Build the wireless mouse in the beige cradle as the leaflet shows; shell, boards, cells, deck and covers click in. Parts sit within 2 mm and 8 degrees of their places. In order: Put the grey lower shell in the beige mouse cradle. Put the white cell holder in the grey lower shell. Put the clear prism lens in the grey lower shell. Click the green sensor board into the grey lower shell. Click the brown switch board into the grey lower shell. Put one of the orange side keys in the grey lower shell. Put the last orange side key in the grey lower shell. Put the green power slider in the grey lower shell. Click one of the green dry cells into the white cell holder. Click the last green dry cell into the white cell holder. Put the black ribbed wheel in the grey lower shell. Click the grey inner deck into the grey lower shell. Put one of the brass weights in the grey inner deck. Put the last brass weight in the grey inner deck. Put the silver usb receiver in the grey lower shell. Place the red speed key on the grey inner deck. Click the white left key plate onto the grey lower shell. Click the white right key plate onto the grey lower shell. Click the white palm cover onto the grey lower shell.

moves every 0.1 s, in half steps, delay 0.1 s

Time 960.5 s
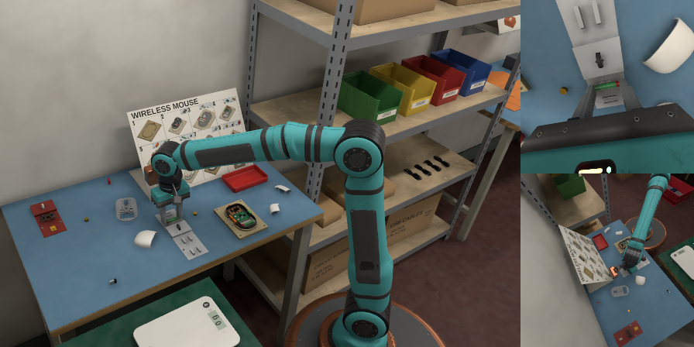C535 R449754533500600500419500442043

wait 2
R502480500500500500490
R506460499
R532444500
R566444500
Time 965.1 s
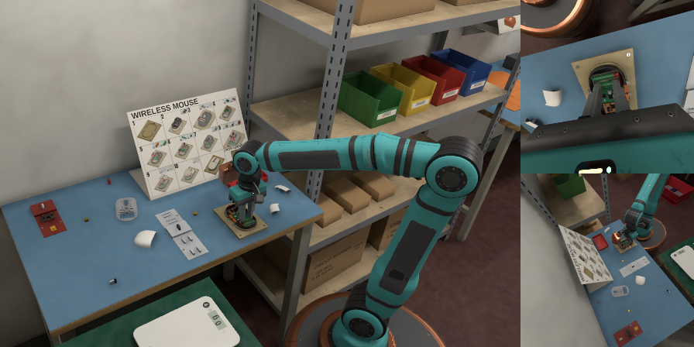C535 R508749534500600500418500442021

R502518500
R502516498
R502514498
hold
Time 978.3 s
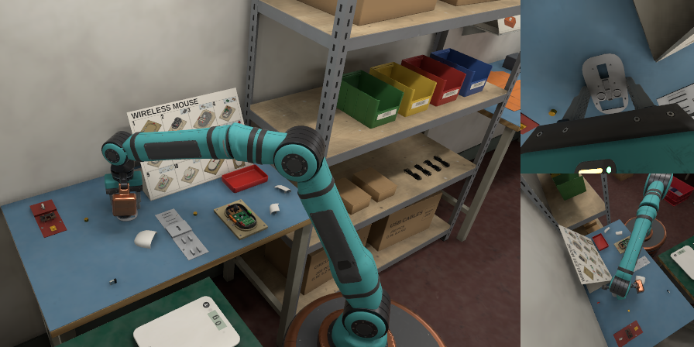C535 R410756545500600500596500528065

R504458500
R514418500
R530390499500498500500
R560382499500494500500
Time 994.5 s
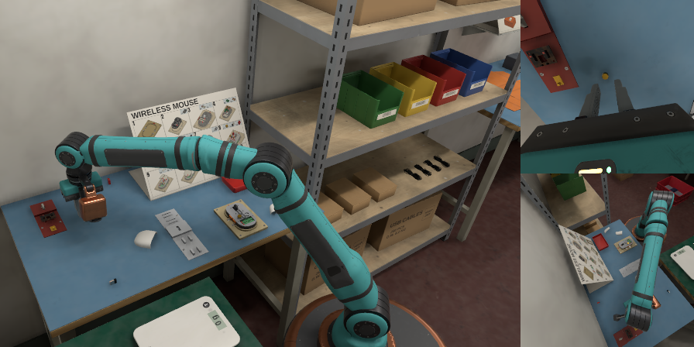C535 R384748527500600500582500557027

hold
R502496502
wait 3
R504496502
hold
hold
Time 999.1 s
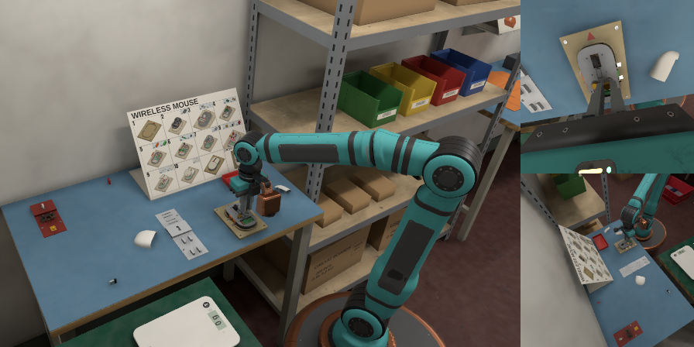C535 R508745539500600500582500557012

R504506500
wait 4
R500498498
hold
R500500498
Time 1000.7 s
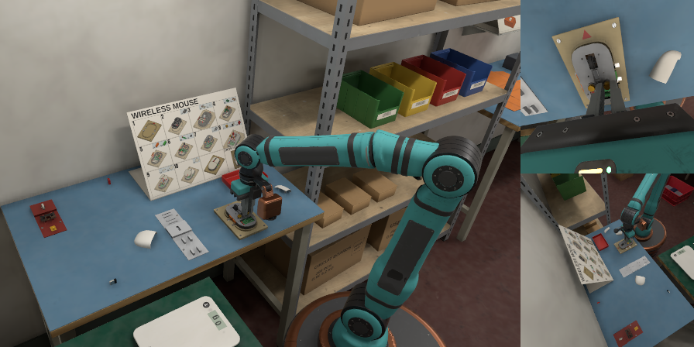C535 R509748539500600500582500557012

R502504500
hold
hold
R502498498500500500510
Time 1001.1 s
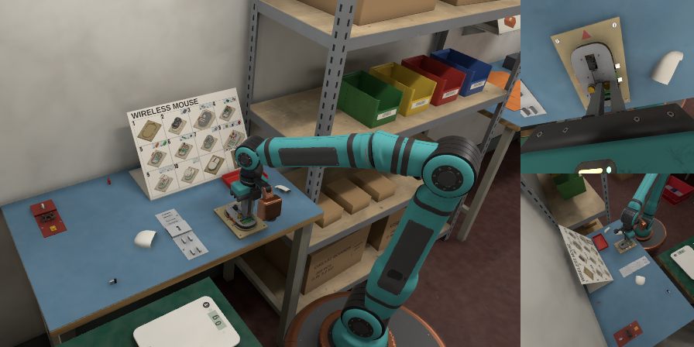C535 R509749539500600500582500557012

R502498498500500500505
R502496498
R502484500
R498472496500502500500
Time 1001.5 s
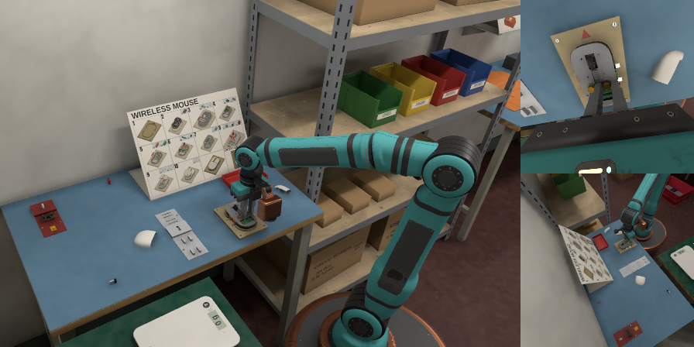C535 R509748539500600500582500557017

R480464484500510500500
R458466465500522500500
R427474440500536500500
R402482419500548500500
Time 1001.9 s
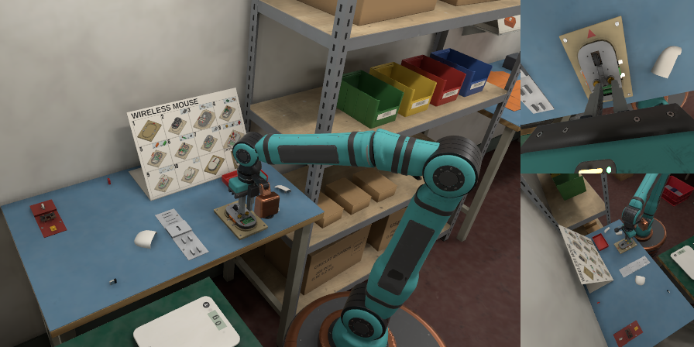C535 R505743536500600500586500551017

R384492407500556500500
R378496401500558502500
R378498399500558502500
R380498399498558502500
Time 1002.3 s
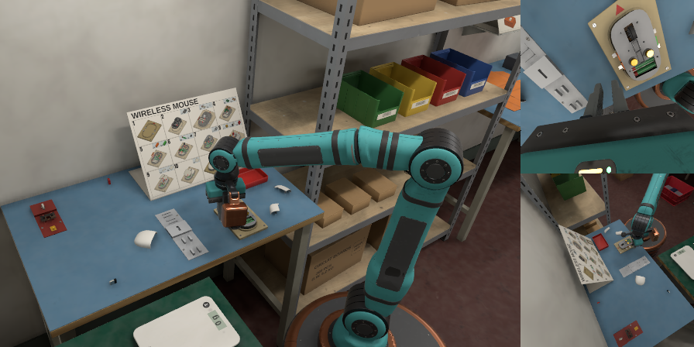C535 R488742523501600501596499526017

R378498399498560502500
R378498401498560502500
R378498401498560502500
R378498401498558502500
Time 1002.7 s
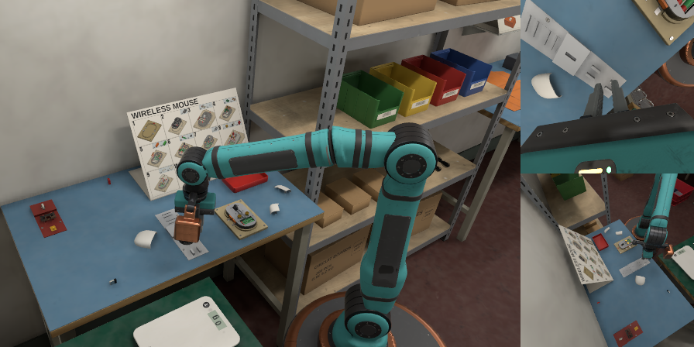C535 R465742505501600501599499488017

R378498399498558502500
R378498399500558502500
R378498401500560502500
R380500401500560502500
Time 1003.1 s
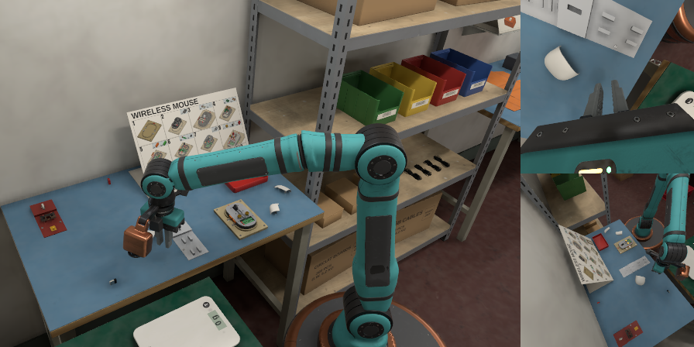C535 R445742488501600501590499456017

R380502403498560502500
R382506405498556502500
R398518419498548502500
R420528437500538502500
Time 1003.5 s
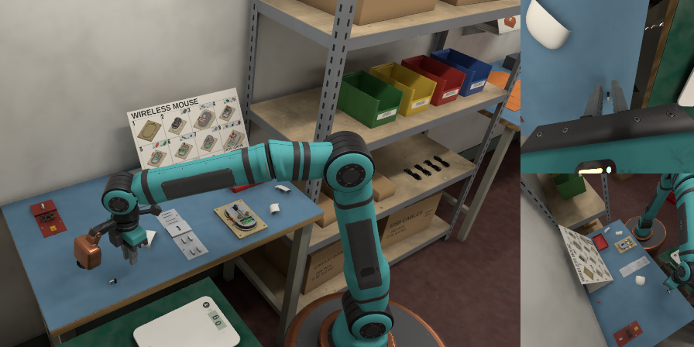C535 R425743472501600500570500429017

R451530461500524502500
R478522480
R495514495498504502500
R502506500
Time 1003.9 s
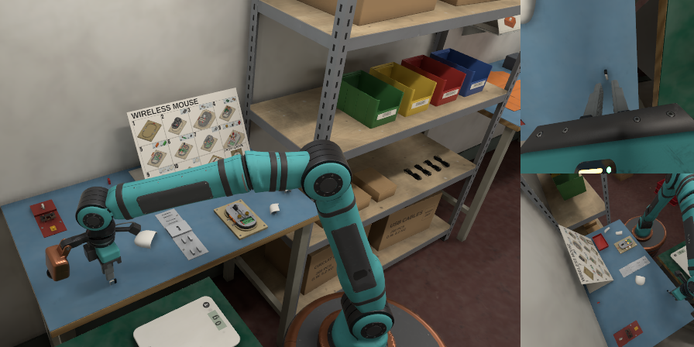C535 R417747465501600501560500420017

hold
hold
hold
hold
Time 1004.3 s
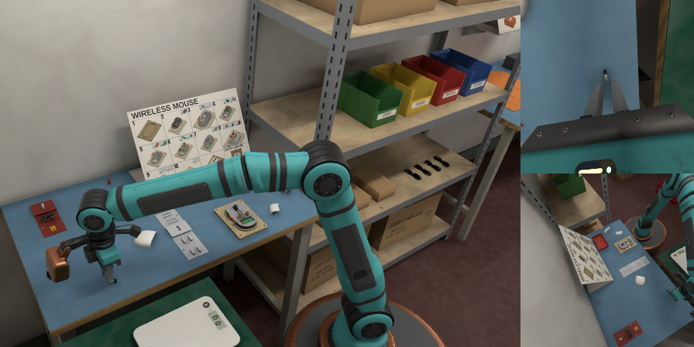C535 R416749465500600500559500420017

hold
hold
R502496502
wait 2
R513510507
R520524514
R520532514
R513528509
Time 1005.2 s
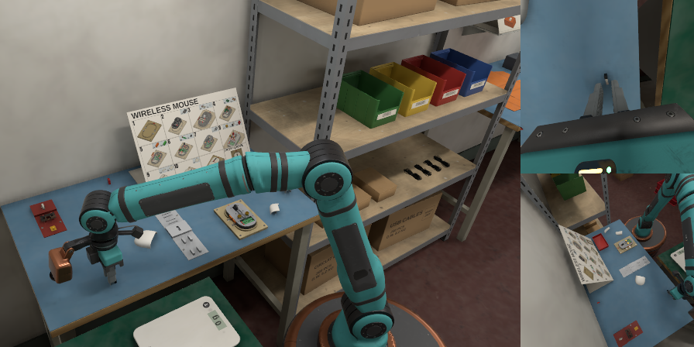C535 R418751467500600500559500420017

R506518503
hold
hold
hold
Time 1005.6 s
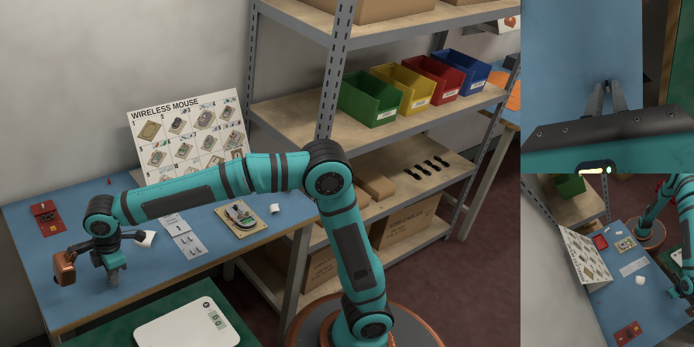C535 R419754467500600500559500420017

R502496502500500500483
hold
hold
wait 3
R504478500
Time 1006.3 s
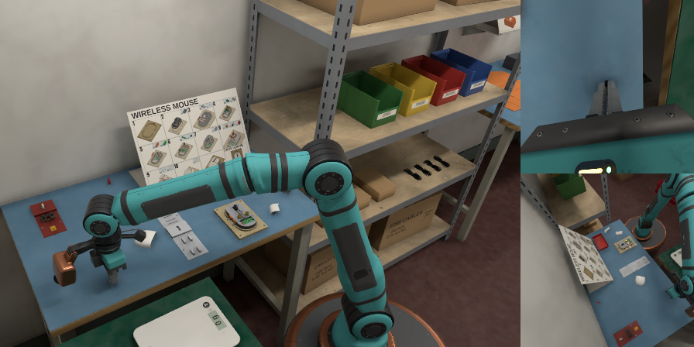C535 R419754467500600500559500420005

R508458503500504500500
R526434519500514500500
R551424540500526500500
R584436567500542500500
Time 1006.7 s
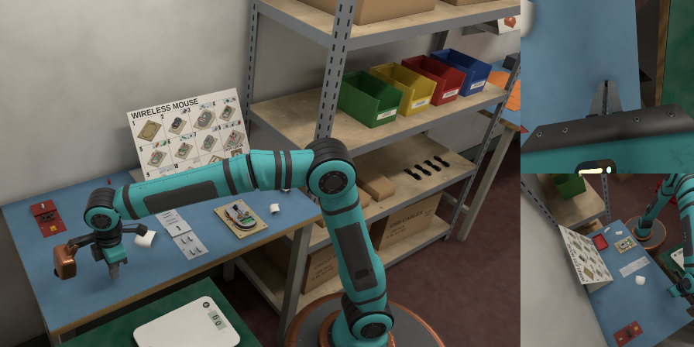C535 R422746470500600500554500416005

R609456586500556502500
R624480598500564500500
R629492604502566500500
R629496604502566500500
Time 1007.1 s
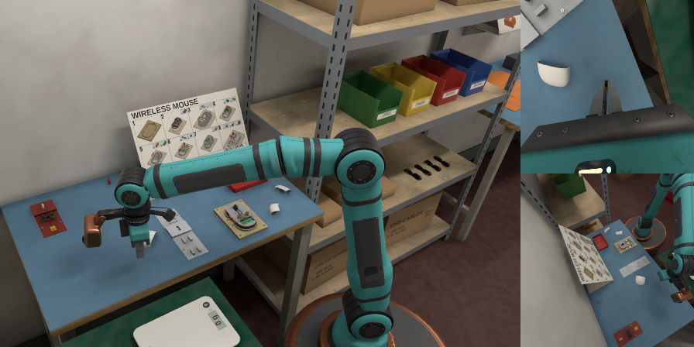C535 R438741483500600499528500404005

R631498604502568500500
R631498604500568500500
R631498604500568498500
R631498604502566498500
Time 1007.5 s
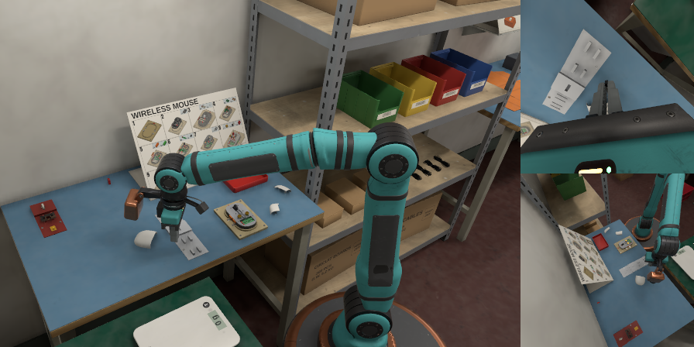C535 R462741502499600499484499401005

R631498604502566498500
R631498604502566500500
R631498604502568500500
R631498604502568500500
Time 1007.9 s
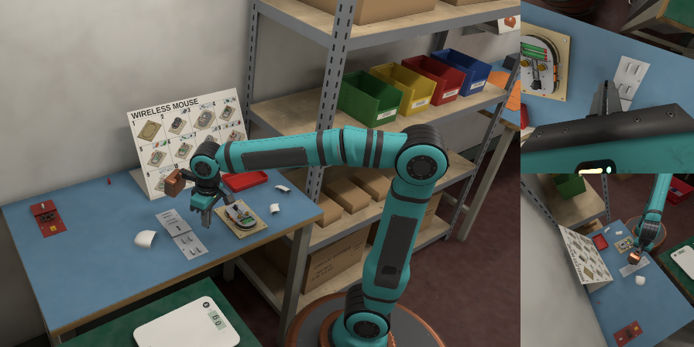C535 R483741519499600499448499415005

R626502600502566498500
R611508588502556498500
R589514572502546498500
R558520546502530498500
